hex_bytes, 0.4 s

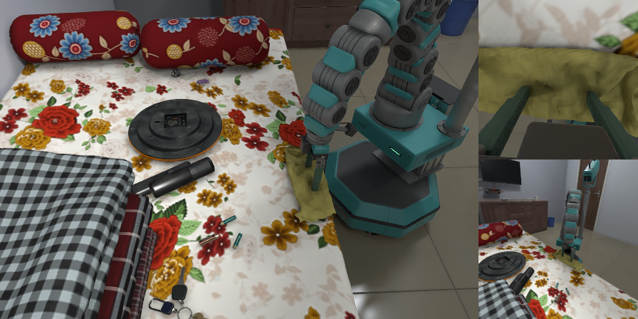R 195 757 705, 0 100 0, -7 0 100, 78. Camera 771, -1 70 71, 100 1 0

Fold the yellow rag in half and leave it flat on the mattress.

800800800800800800060
